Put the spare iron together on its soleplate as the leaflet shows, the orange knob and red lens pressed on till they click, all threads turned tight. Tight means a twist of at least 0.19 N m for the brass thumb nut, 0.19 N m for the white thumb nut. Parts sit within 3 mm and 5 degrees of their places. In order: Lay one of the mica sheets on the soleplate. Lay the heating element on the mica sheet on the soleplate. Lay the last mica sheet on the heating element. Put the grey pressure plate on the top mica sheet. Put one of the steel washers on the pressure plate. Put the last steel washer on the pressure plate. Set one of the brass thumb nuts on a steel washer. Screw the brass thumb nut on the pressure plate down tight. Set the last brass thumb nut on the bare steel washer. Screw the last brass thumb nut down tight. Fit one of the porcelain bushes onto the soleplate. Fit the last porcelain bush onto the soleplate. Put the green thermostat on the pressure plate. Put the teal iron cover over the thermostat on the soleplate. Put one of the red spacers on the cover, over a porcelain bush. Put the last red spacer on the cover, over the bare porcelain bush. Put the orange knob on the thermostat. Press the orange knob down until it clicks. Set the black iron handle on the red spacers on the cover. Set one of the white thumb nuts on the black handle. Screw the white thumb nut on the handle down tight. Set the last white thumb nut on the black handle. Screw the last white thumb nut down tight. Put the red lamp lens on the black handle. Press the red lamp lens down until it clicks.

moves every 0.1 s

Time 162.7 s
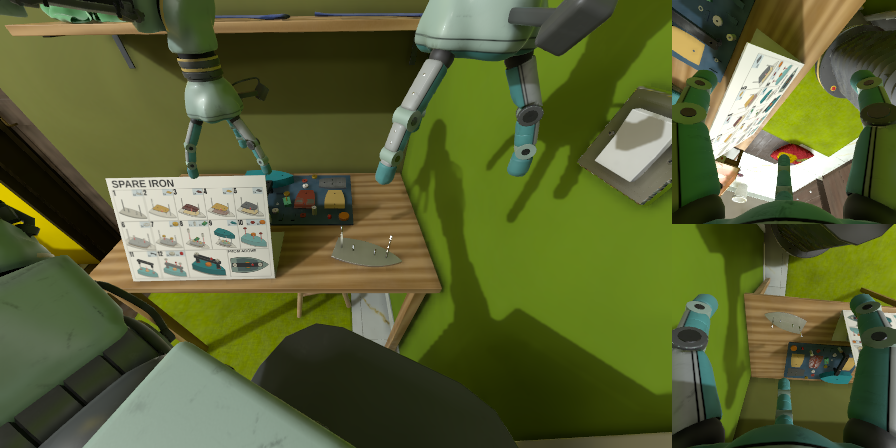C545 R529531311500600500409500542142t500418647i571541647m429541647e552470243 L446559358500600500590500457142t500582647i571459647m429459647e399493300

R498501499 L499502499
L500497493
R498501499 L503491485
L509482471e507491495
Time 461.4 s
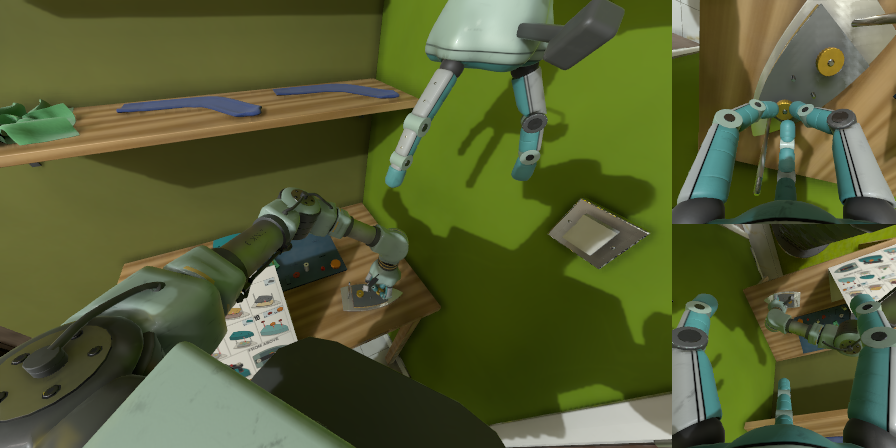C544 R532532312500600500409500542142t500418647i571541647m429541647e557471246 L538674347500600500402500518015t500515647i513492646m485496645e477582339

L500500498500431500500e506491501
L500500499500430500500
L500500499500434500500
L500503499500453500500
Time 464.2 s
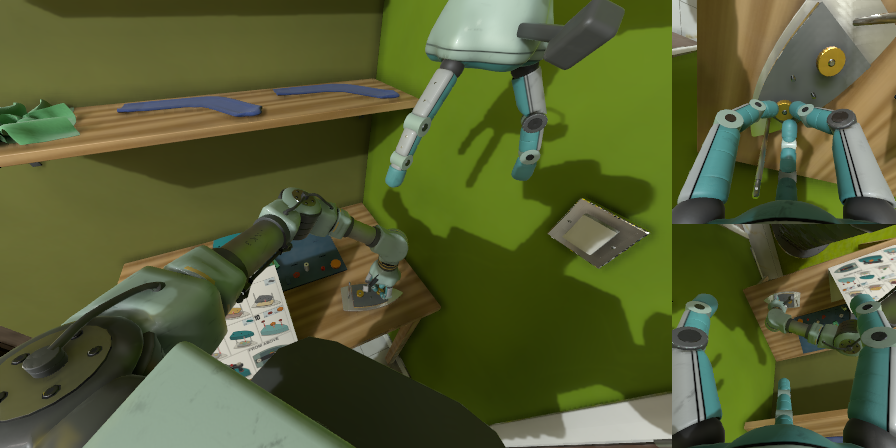C544 R532532312500600500409500542142t500418647i571541647m429541647e558471246 L538675348500600501407500536015t500515647i514492647m485499644e478582339

hold
Li499501499
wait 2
L500500498
L500498498499497501500
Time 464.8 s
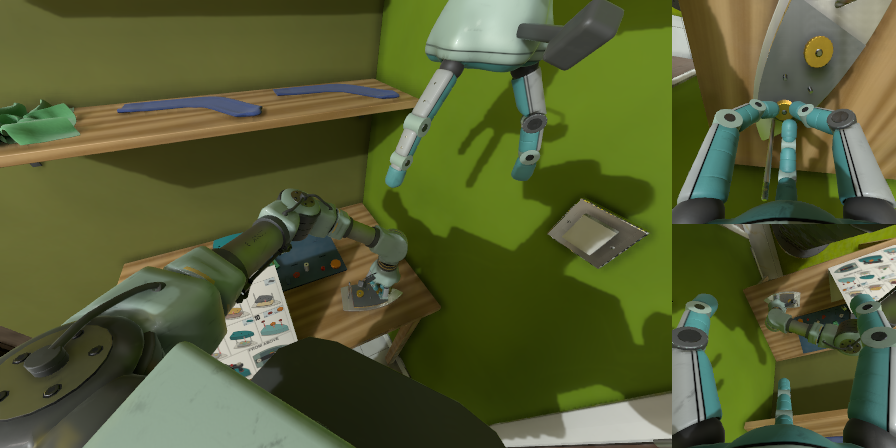C544 R532532312500600500409500542142t500418647i571541647m429541647e558471246 L538675348501600501412500547014t500515647i513493646m485499644e477582339

L500497498499478501500
L500498498500455500500i500499501
L500499498500438500500
L500500498500432500500
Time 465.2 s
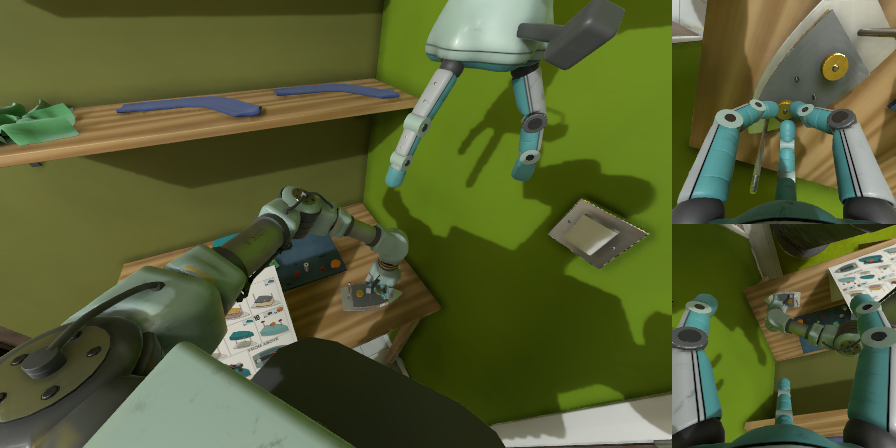C544 R532532312500600500409500542142t500418647i571541647m429541647e557471245 L538674347500600500400500508015t500515647i513492646m485496645e477581339

L500500499500431500500e507490501
L500501499500434500500
L500503499500453500500
L500506499500479500500
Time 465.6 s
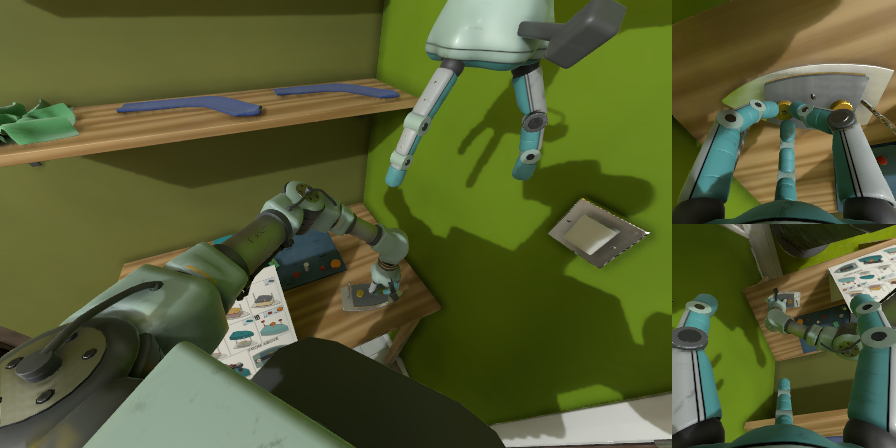C544 R532532312500600500409500542142t500418647i571541647m429541647e557471246 L538674347500600500423500437015t500515647i513492647m485496645e479578339

L500505498500516500500
L499504498500545500500
L499504498500563500500
L499504498500569500500
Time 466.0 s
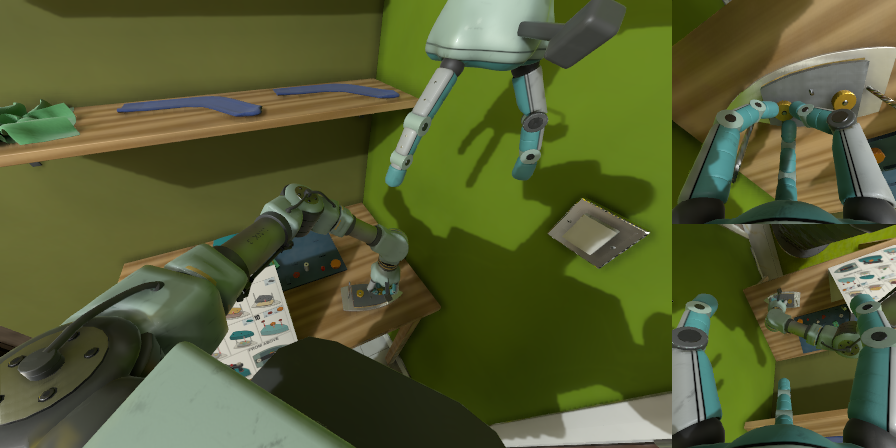C544 R532532312500600500409500542142t500418647i571541647m429541647e558471246 L538675348500600500406500467015t500515647i513492647m485499644e479580339

L500504499500571500500e497508498
L500503498500568500500e499506499
L500500498500549500500i501501500
L500498498500522500500
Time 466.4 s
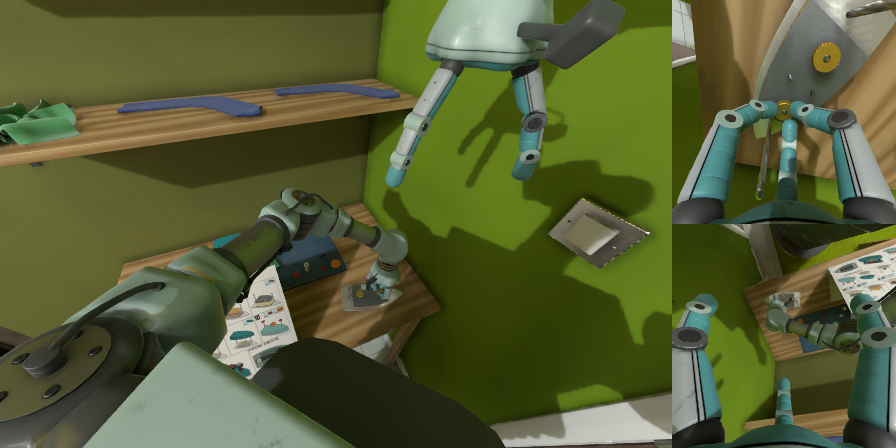C544 R532532312500600500409500542142t500418647i571541647m429541647e558471246 L538675348500600500409500541015t500515647i513492647m485499644e477582339

L500497498500485500500
L500498499500457500500
L500499498500438500500
L500500498500432500500
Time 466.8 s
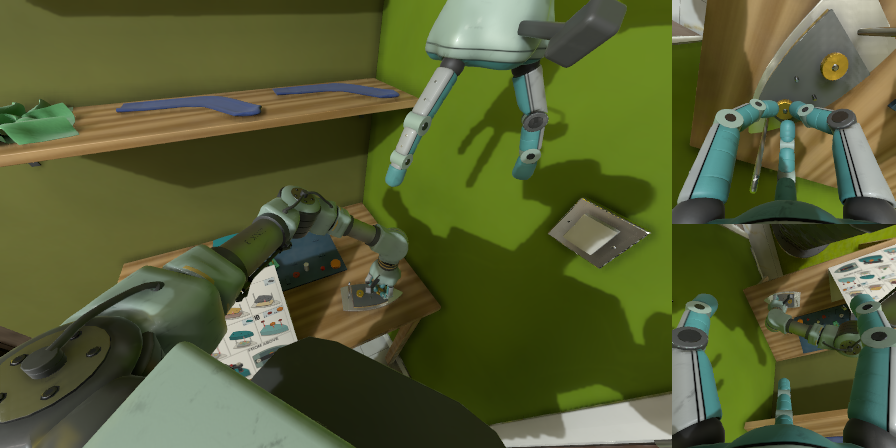C544 R532532312500600500409500542142t500418647i571541647m429541647e557471245 L538674347500600500400500508015t500515647i514493647m485496645e477580339

L500500498500430500500i499500500e508490501
L500501499500434500500
L500504499500453500500
L500506499500479500500
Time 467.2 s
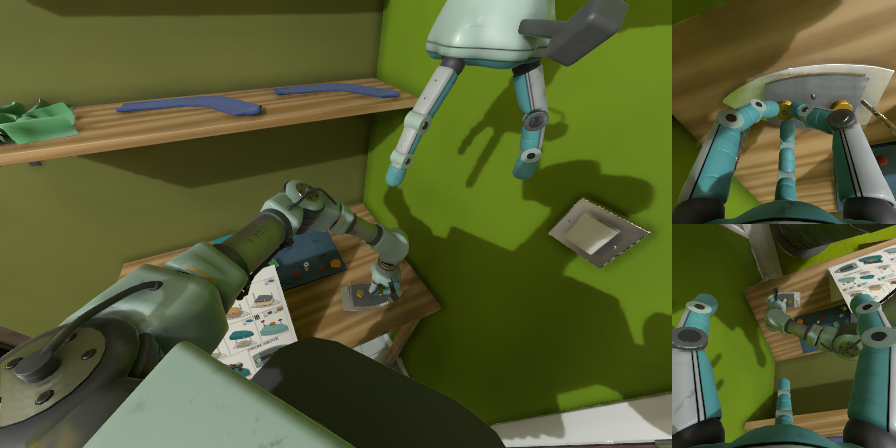C544 R532532312500600500409500542142t500418647i571541647m429541647e557471246 L538674347500600500423500437015t500515647i513493647m485496645e479577339

L500506499500516500500
L499504498500545500500
L499504498499563500500
L499504498500570501500e497508498
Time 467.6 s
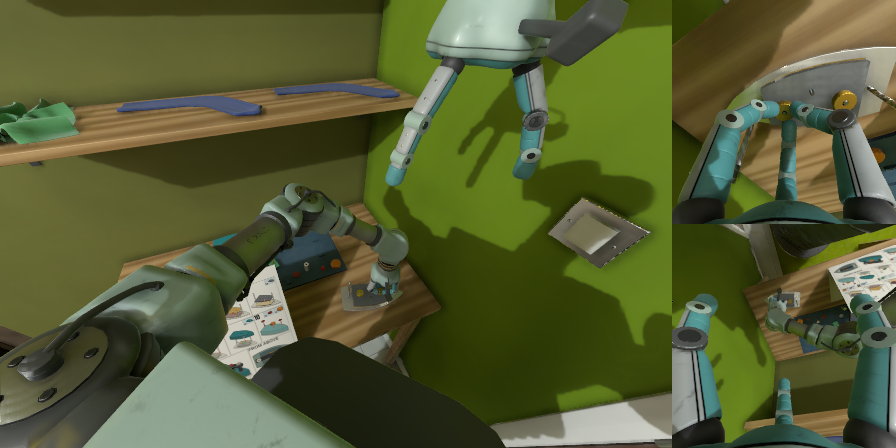C544 R532532312500600500409500542142t500418647i571541647m429541647e558471246 L538675348500600501406500467015t500515647i513493647m485499644e478580339

L500503499500571500500e497508498
L500503498500568500500i501499500
L500500498499548500500
L499498498500522500500i502499500
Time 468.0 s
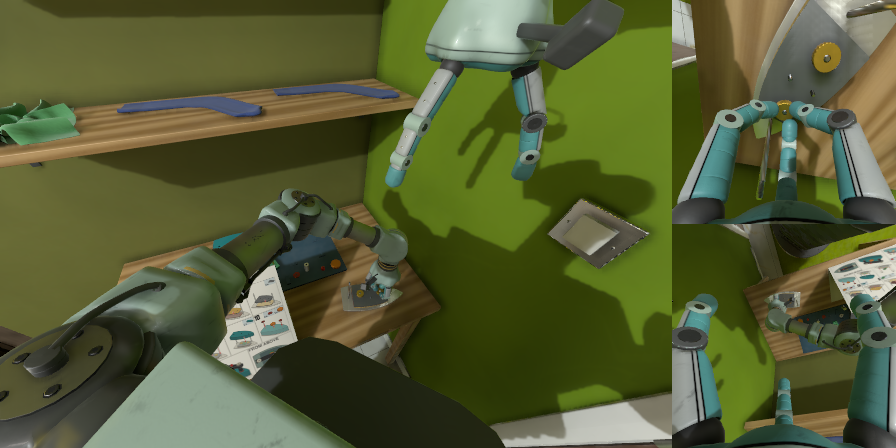C544 R532532312500600500409500542142t500418647i571541647m429541647e557471246 L538675348500600500409500541015t500515647i513492647m485499644e477582338

L500497498500485500500i501500500
L500498499500457500500e504491502
L500499499500438500500i499501500
L500500498500432500500
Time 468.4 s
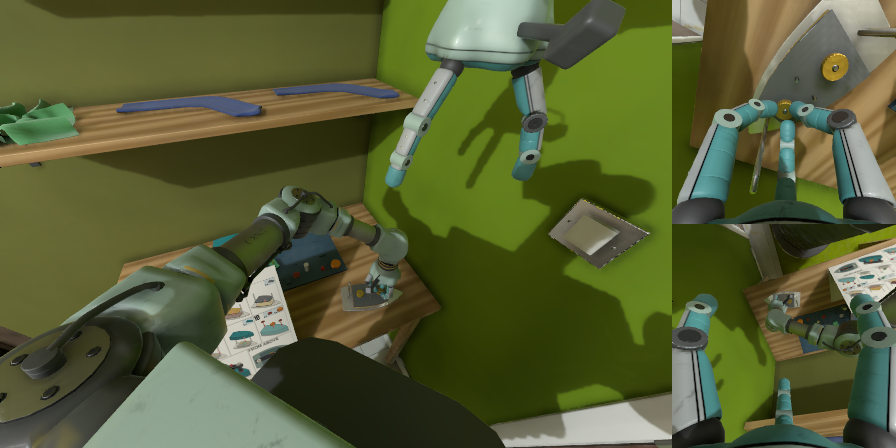C544 R532532312500600500409500542142t500418647i571541647m429541647e557471245 L538674347500600500400500508016t500515647i514492647m485496645e478580339

L500500498500430500500
L500501498500434501500
L500503499500453500500
L500506499500479500500
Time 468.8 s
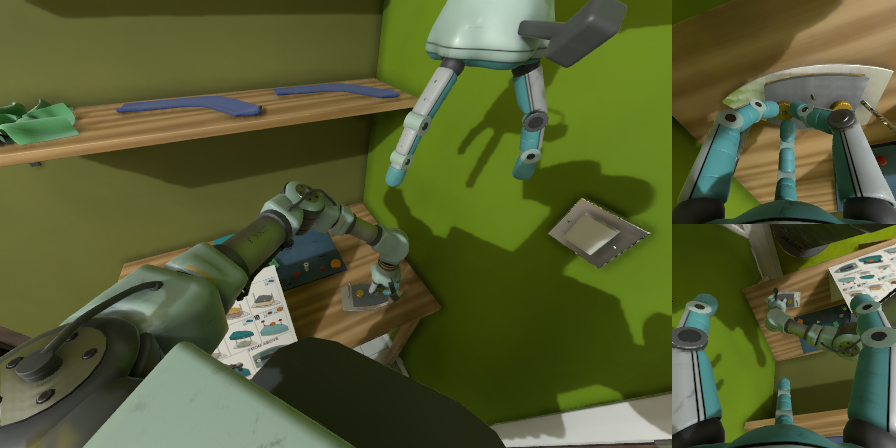C544 R532532312500600500409500542142t500418647i571541647m429541647e557471245 L538674347500600500423500437015t500515647i513492647m485496645e479578339

L500506499500516500500e502504498
L499504499500545500500e500505499
L499503498500563500500
L499503498500569500500
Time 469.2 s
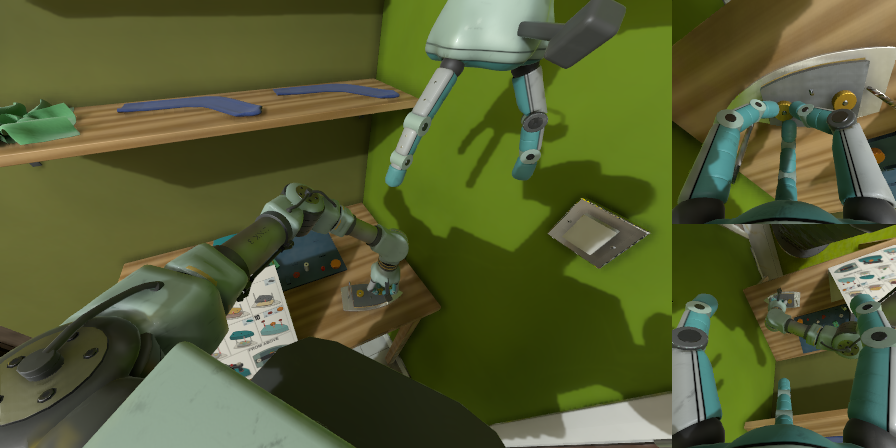C544 R532532312500600500409500542142t500418647i571541647m429541647e558471246 L538675348500600500406500467015t500515647i513492647m485499644e479579339

L500503499500571500500
L500503499500568500500
L500500498500549500500
L500497498500522500500i500499500
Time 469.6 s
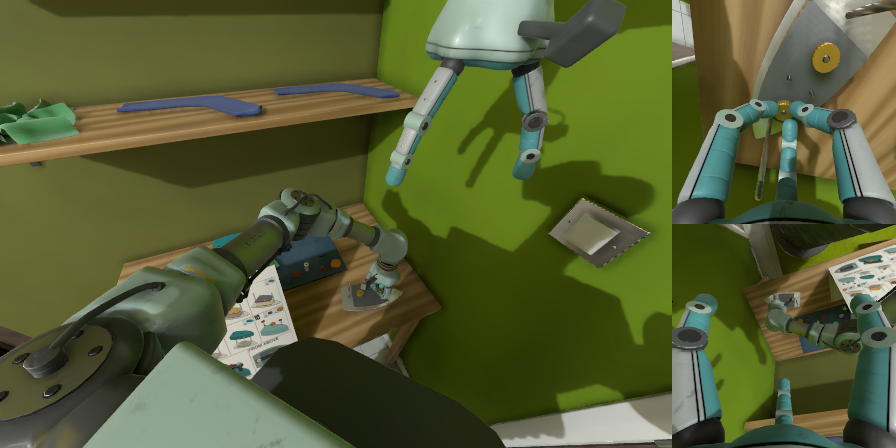C544 R532532312500600500409500542142t500418647i571541647m429541647e558471246 L538675348501600500409500541014t500515647i513492647m486499644e477582339

L500497498500486500500
L500498498500456500500e506489502
L500500498500438500500
L501500498500432500500i500501500
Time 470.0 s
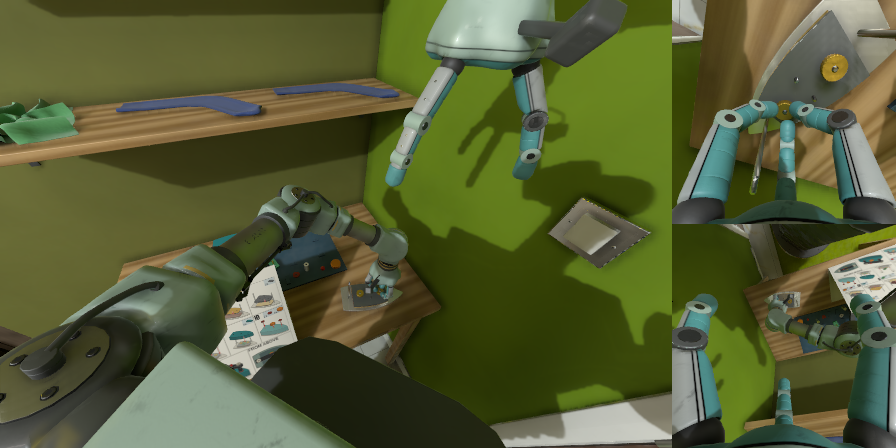C544 R532532312500600500409500542142t500418647i571541647m429541647e557471245 L538674347500600500400500508015t500515647i513492647m485496645e478580339

L500500499500430500500
L500500499500434500500
L500503500500453500500
L500506499500479500500
